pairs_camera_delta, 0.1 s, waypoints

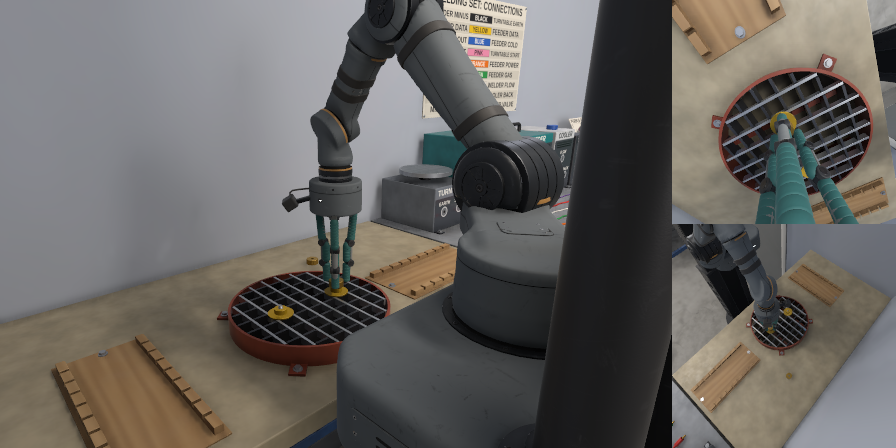R 0 106 905, 1 96 29, 83 16 -53, 29. Base. Camera 440, -1 -95 -30

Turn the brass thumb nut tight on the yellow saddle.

rotation rx=+0.2 ry=+26.3 rz=+8.2 grip=-29 | base forward=+0 left=+0 turn_left=+0.0
